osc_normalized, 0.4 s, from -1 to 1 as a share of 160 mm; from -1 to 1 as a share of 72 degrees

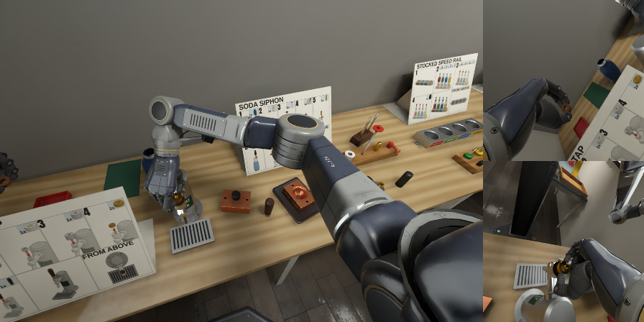R 450 58 220, 0 0 -100, -88 47 -1, 15, tips 17 25 106, 18 65 108, 6 44 74, -10 40 66, -21 39 59. L 492 364 378, 32 12 -94, -89 39 -25, 14, tips 15 -31 125, 23 -60 125, 6 -60 125, -10 -43 56, -22 -42 51. Base. Head -17 49. Camera 108 -20 726, 63 -20 -75, -30 -95 0

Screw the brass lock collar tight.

[0.007, -0.011, -0.006, 0.002, 0.001, -0.566, 1.00, 0.004, 0.046, -0.010, 0.008, -0.045, -0.017, 0.000, 0.002, -0.031, 0.000, 0.000, -0.028, 0.009, 0.006, -0.023, 0.001, -0.002, 0.000, 0.000, 0.000, 0.000, 1.00, 0.000, 0.000, 0.000, 0.000, 0.000, 0.000, 0.000, 0.000, 0.000, 0.000, 0.000, 0.000, 0.000, 0.000, 0.000, 0.000, 0.000, 0.000, 0.000, 0.000]
